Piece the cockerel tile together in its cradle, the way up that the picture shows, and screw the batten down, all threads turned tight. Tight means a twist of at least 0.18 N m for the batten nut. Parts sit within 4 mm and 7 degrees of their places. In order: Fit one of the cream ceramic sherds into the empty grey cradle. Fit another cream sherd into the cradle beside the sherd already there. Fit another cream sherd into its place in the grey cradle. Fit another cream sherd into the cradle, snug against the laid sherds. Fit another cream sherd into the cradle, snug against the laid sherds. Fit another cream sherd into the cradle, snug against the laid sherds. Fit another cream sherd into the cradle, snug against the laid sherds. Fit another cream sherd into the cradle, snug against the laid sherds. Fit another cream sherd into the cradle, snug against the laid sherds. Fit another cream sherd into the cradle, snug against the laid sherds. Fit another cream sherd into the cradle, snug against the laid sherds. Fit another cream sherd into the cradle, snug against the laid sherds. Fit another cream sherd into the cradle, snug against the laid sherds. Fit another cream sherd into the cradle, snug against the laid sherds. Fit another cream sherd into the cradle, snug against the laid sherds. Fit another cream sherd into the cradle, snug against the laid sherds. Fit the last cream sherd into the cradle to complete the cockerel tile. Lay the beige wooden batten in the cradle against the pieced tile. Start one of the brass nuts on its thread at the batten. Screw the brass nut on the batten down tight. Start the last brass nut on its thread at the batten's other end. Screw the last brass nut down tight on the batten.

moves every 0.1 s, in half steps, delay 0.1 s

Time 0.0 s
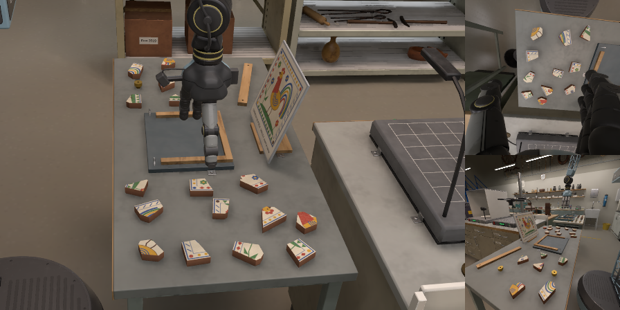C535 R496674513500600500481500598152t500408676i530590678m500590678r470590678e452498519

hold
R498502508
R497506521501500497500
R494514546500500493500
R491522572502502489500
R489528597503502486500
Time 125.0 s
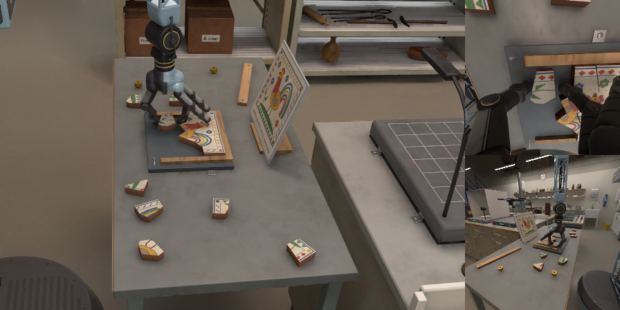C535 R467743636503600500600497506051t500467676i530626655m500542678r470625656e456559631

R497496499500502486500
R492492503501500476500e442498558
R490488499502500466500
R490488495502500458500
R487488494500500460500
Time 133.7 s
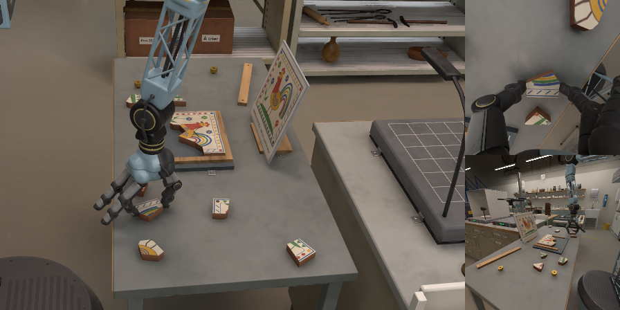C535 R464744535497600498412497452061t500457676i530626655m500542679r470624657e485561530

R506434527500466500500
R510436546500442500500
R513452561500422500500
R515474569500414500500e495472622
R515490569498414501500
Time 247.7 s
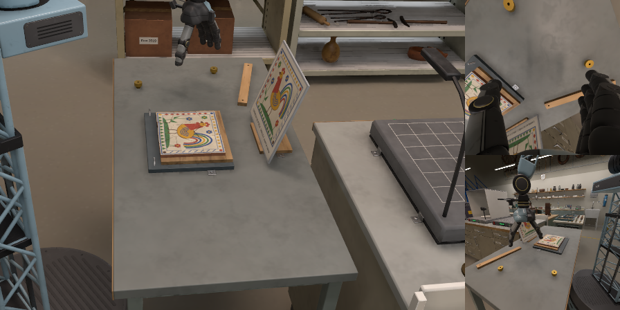C535 R487716698500600500554500584152t500407676i530591678m500590678r470591678e451545659

R502540499e499540498
R499542498e500542500
R499540498e500540500
R500534500e499534498
R500522500e497526495
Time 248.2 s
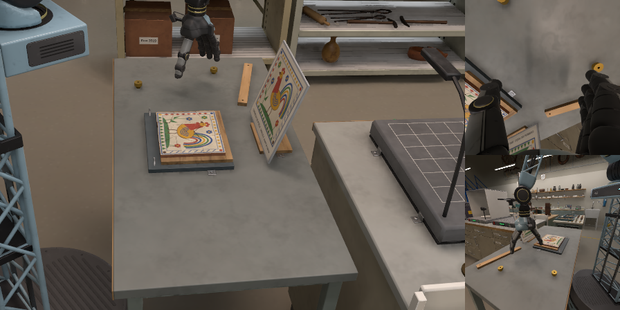C535 R487727698500600500554500584152t500407676i530591678m500590678r470591678e451556659

R500510500
hold
hold
hold
hold
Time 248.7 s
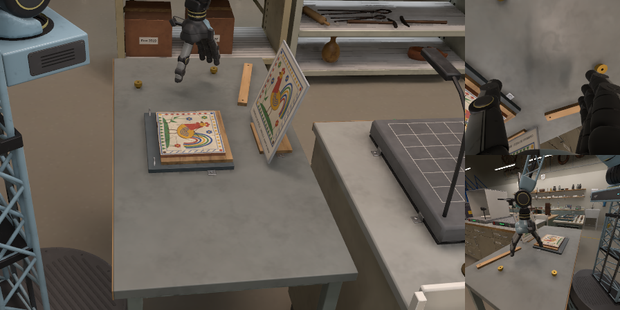C535 R487729698500600500554500584152t500407676i530591678m500590678r470591678e451557658

R509502506500506500500t500502500i500498500m500498500r500498500
R521504515502514499500t500505500i500495500m500495500r500495500
R541506526502526499500t500508500i500492500m500492500r500492500
R560506538502540499500t500510500i500491500m500491500r500491500
R580504551502552499500t500511500i500490500m500490500r500490500
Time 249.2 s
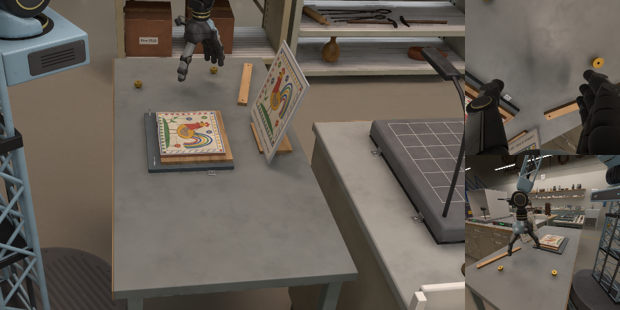C535 R493730702501600500566499575146t500414676i530583678m500583678r470583678e452562661

R590502559502560499500t500509500i500490500m500490500r500490500
R598500563502562496500t500507500i500490500m500489500r500490500
R599500562502562496500t500506500i500489500m500489500r500490500
R598502563501564497500t500506500i500489500m500489500r500489500
R594508561501562497500t500507500i500489500m500489500r500489500
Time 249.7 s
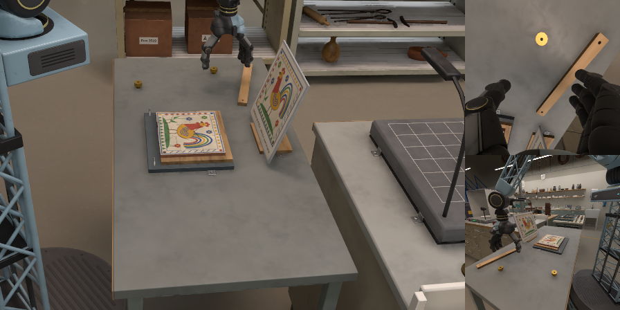C535 R519730718502600500596498526116t500426676i530567678m500566678r470567679e454582669

R577522550502550496500t500508500i500489500m500489500r500489500
R560536538502538496500t500509500i500489500m500489500r500489500
R538536523502524499500t500509500i500489500m500489500r500489500
R519528511502512499500t500510500i500488500m500489500r500489500
R507512503t500510500i500488500m500488500r500489500
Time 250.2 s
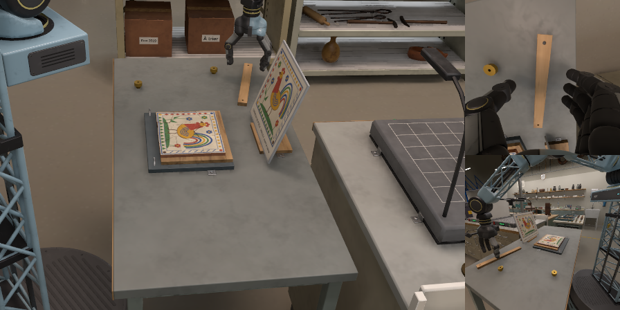C535 R536737729502600499599498489089t500437677i530550678m500549678r470550678e458604671

Rt500510500i500488500m500488500r500489500
Rt500510500i500489500m500489500r500488500
R500500500t500510500i500495500m500495500r500495500
Rt500510500i500496500m500496500r500495500
R500500500t500511500
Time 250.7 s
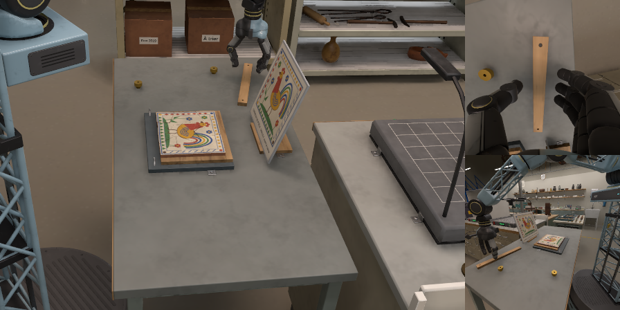C535 R536738729503600499599497488061t500451677i530536678m500535678r470536679e458604671

Rt500512500
Rt500507498i500496499m500496499r500495499
Rt500502500i500499500m500500499r500499500
Rt500503500m500501500
R500502500t500502500i500501500
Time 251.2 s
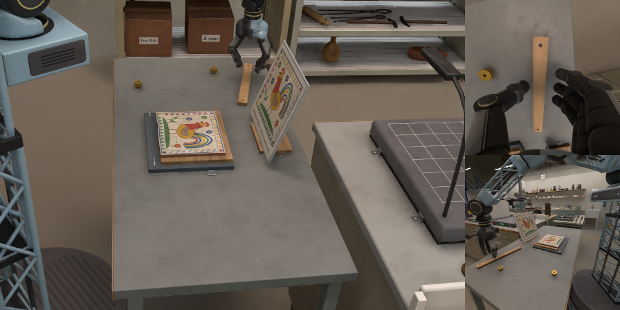C535 R536738729503600500599497488047t500462676i530533678m500533678r470532678e458604671

R497512502r500501500
R495524503
R493532504
R495534503
R497532499
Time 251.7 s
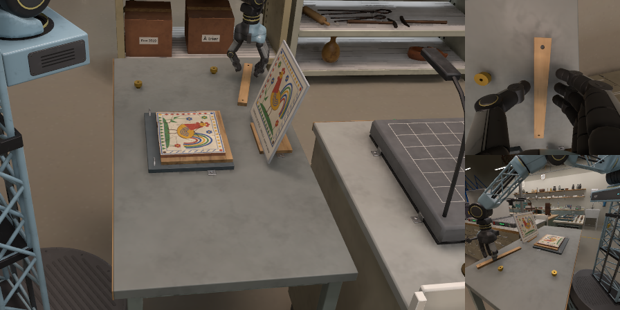C535 R535745730503600499599497488046t500464676i530533678m500534678r470533678e458609671

R500524500
R500514500
hold
hold
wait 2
Rt500503500i500497500m500496500r500496500
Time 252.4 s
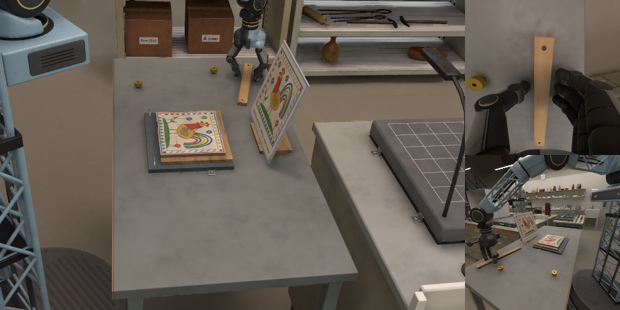C535 R535748730503600500599497488046t500464676i530533678m500534678r470533678e459612671

Rt500507500i500493500m500493500r500494500
Rt500510500i500495500m500495500
Rt500505500i500495500m500495500r500494500
Rt500505500i500495500m500495500r500495500
Ri500499500m500498500r500498500
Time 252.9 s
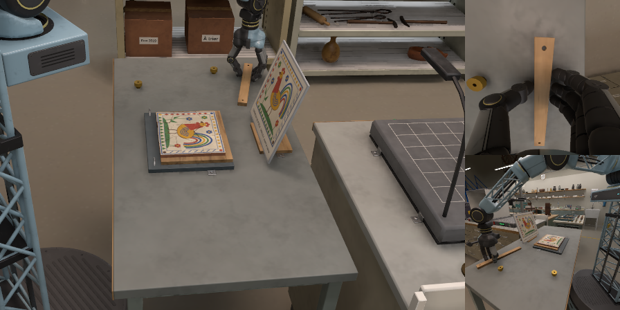C535 R535748730503600500599497488031t500471676i530526678m500526678r470526678e459612671

Rt500512496i500495498m500495498r500494498
Rt500521492i500490497m500490497r500489496
Rt500523490i500488496m500488496r500487495
Rt500521492r500488496
Ri500489497
hold
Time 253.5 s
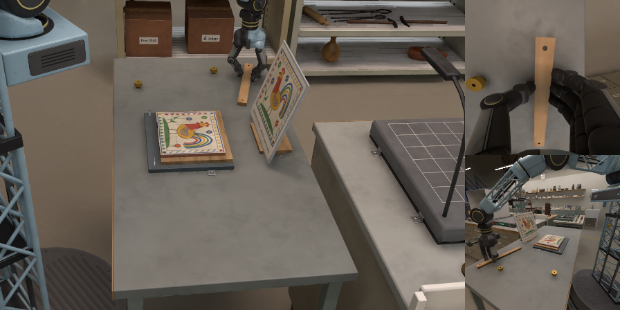C535 R535748730503600500599497488026t500475675i530524677m500524677r470524678e459612671

Rt500520493
R500492500
R500480500
R495458496
R491436489
R479426475500498500500t500519493i500490497m500490497r500489497
R461432454500496500500
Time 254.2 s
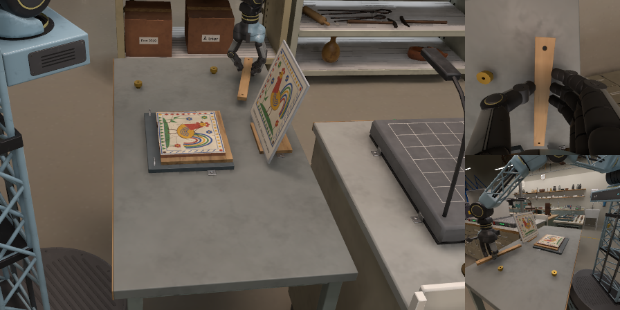C535 R533738729503600500599497488026t500474675i530524677m500524677r470524678e456597671

R446446435497496499500t500518494r500490497
R436462422497494499500e465398489
R428478413498494501500i500491498e470408483
R423490407498494501500t500517494e478418476
R421496403498494501500e485428474
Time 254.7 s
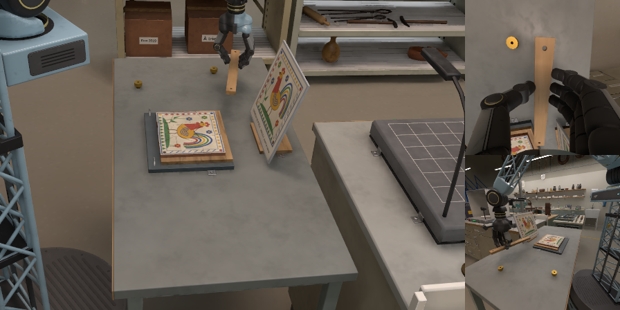C535 R517727709504600501600496493026t500474675i530524678m500524677r470524678e449569666

R421500403498494501500t500516494m500491497e489436472
R422500405497492502500r500491497
R422500405497492502500i500492497
R422500405498494501500t500515495m500492498
R423500402498494501500
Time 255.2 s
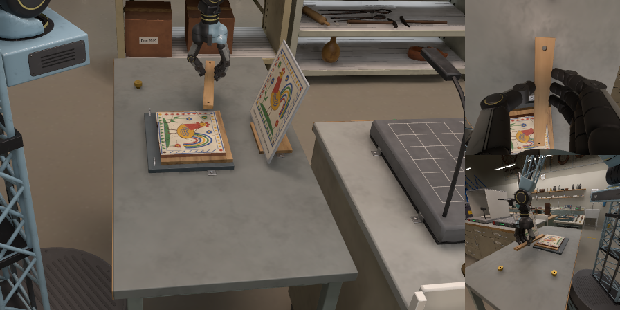C535 R495727683505600501600495500026t500474675i530524677m500524677r470524678e448552657

R422500405499494503500
R421500406499494503500
R422500405498494501500
R422498405498494501500
R422502405497494502500
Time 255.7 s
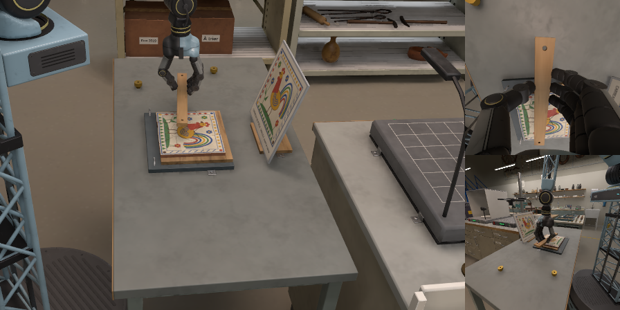C535 R473727657505600501600495506026t500474675i530524677m500524678r470524678e454543644

R425508408498492501500
R428518413499494503500
R437530424499494503500
R451536439
R467530459498498501500
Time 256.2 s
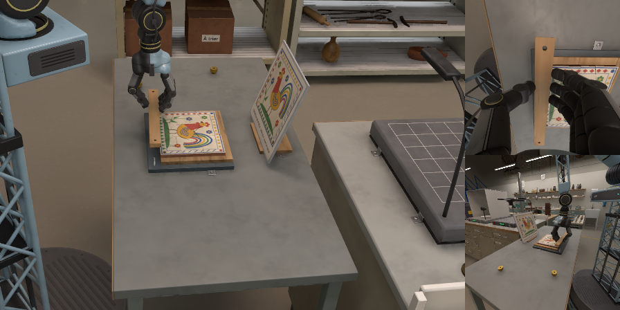C535 R454732634504600501599496512026t500474675i530524677m500524678r470524678e467549636

R480520477
R492510491
hold
hold
hold
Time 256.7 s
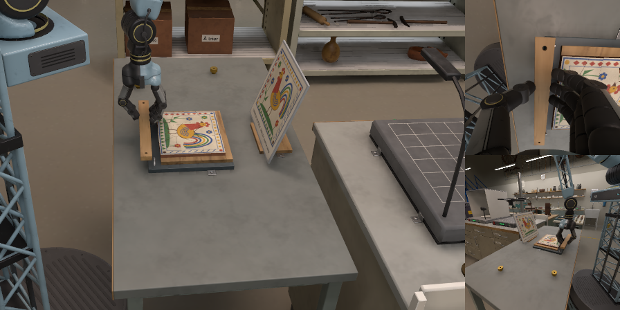C535 R451736630504600501599496513026t500474675i530524677m500524678r470524678e470553636

hold
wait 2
R509500503500498500500
R520500506
R523498507
R522498505
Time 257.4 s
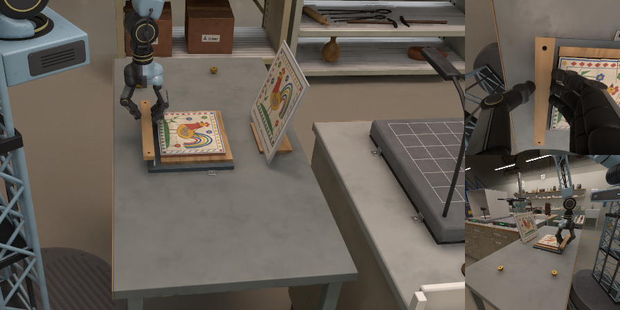C535 R454736631504600501599496514026t500474675i530524677m500524678r470524678e470552636

R514500503
hold
hold
hold
R498502501
R498506501500498500500
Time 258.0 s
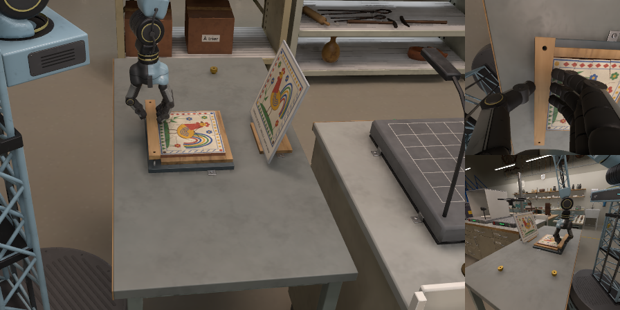C535 R456736631504600501599496514026t500474675i530524677m500524678r470524678e470552635

R498508501
R500508500
R500508500
R499508498
R499508498
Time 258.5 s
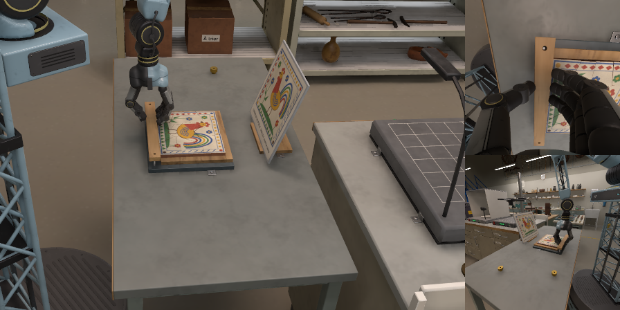C535 R456738631504600501599496514026t500474675i530524677m500524678r470524678e471555636

R500506500
R500502500
hold
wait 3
Rt500508498i500496499m500496499r500495499
Rt500499500i500499500m500499500r500499500
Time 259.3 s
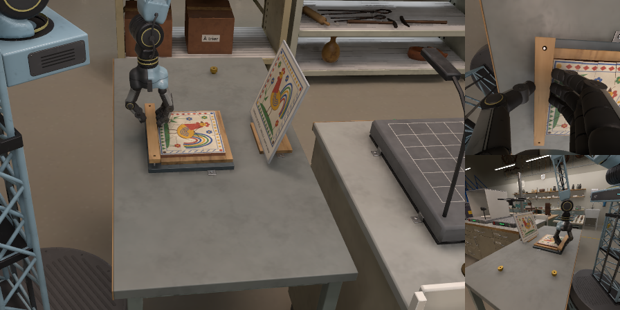C535 R456739631504600501599496515027t500474675i530524677m500524678r470524678e472556636

Ri500501500m500501500r500501500
hold
Rt500500499i500502500m500502500r500502500
Rt500499500i500502500m500502500r500503500
Rt500495500i500506500m500506500r500506500
